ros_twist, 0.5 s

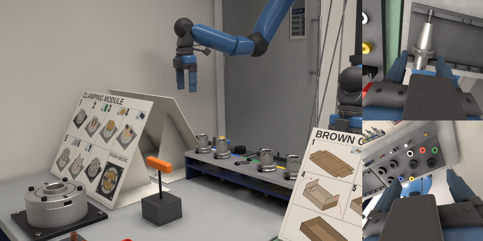R 590 -246 240, 0 0 -100, 0 -100 0, 94. L 385 331 70, 14 4 -99, 24 -97 0, 59. Base. Camera 1239 1097 427, -41 -89 -21, -90 43 -5

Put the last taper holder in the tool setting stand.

right_twist: {linear: {x: 0.000, y: 0.000, z: 0.000}, angular: {x: 0.00, y: 0.00, z: 0.00}}
right_gripper: {position: 0.094}
left_twist: {linear: {x: 0.004, y: 0.001, z: -0.056}, angular: {x: 0.00, y: 0.01, z: 0.00}}
left_gripper: {position: 0.019}
cmd_vel: {linear: {x: 0.000, y: 0.000}, angular: {z: 0.000}}
